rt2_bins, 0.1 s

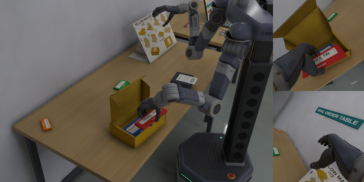R 429 -330 328, 67 22 -71, 68 22 70, 83, tips 15 -2 124, 21 96 126, 4 96 125, -12 97 122, -27 93 108. L 472 397 129, -3 -7 -100, -79 61 -2, 51, tips 14 -11 124, 21 -77 126, 4 -78 125, -13 -78 121, -28 -74 109. Base. Camera 491 1517 1040, 4 -82 -57, -100 -5 1

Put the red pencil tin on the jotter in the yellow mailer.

0 128 128 128 128 128 128 33 128 128 128 128 128 128 128 128 128 128 128 128 128 128 128 140 119 125 127 129 128 159 128 128 128 128 128 128 128 128 128 128 128 128 128 128 128 128 128 128
